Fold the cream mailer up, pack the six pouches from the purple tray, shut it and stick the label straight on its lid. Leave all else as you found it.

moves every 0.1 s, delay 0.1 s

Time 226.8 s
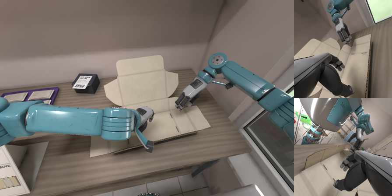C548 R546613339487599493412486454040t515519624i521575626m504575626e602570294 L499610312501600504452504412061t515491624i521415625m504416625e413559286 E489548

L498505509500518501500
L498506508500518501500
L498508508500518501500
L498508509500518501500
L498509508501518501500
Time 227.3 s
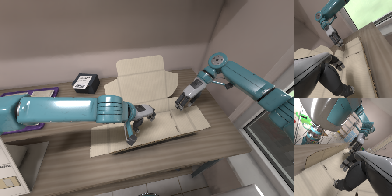C548 R546613339487599493412486454040t515519624i521575626m504575626e602570294 L498614316500600504425503433061t515491624i521415625m504416625e408555285 E489548

L498510508501518500500
L498510508501518501500
L498509508501518501500e505488505
L498510508501518501500
L498508508501516501500
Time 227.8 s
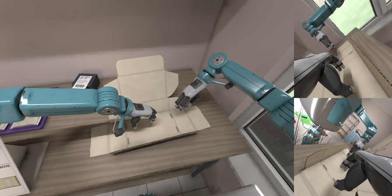C548 R546613339487599493412486454040t515519624i521575626m504575626e602570294 L497619321501600506408503462061t515491624i521415625m504416625e409550286 E489548

L499504504500509500500
L500501501500503500500
hold
L500500500
hold
Re496506499
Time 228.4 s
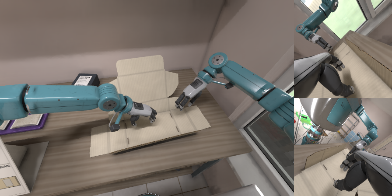C548 R546613339487599493412486454040t515519624i521575626m504575626e602570294 L496620322501600506404502473061t515491624i521415625m504416625e411549287 E489548

Re492514497
Re489519497
Re487520497
Re485520497
Re483519497
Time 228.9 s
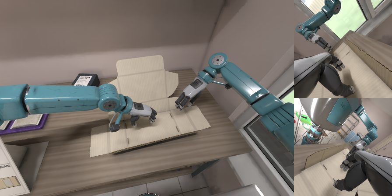C548 R546613339487599493412485454040t515519624i521575626m504575626e598577293 L496620322501600506404502473061t515491624i521415625m504416625e411549287 E489548

Re481518498
Re480516498
R500501500500500499500
hold
hold
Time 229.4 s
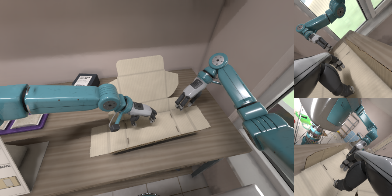C548 R546613339487599493412486454040t515519624i521575626m504575626e590586292 L496620322501600506404502473061t515491624i521415625m504416625e411549287 E489548

hold
R508498481500508500500e525505478 L500504500t500502500i500497500m500497500
R515497461500516500500e552504456 L500508501t500508500i500492500m500492500
R518497450500518500500e556501444 L500510500t500513500i500487500m500487500
R517496450500518501500 L500510500t500516499i500484499m500484500
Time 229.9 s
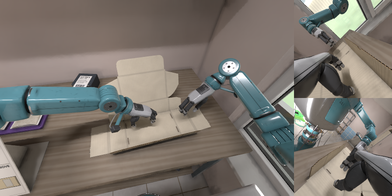C548 R550612329488599495406487468040t515519624i521575626m504575626e600587283 L496622323501600506404502473071t515496624i521410626m504410625e411550287 E489548

R516496452500518501500 L499510501t500514499i500487499m500486500
R515496454500517501500 L499510501
R510497470499510500500 L500512500
R504499489499504500500 L500515500
R500501500 L500517501
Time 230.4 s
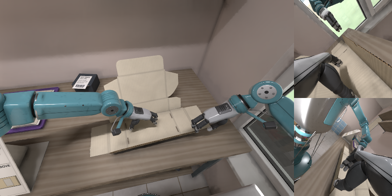C548 R557611308486599500401486493040t515519624i521575626m504575626e619584254 L496629323501600506404502473096t515512623i521394624m504394625e412554287 E489548

L500515501
L500514499
L500513500e505505501
L500513500
L500512501
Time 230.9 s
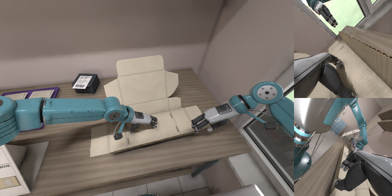C548 R557611308486599499401486494040t515519624i521575626m504575626e619584253 L497636323501600506404503473096t515513623i521394624m504395625e414558286 E489548

L499512500499500501500
L498512499m500497501
L497512499t501496501
hold
Lm499496501
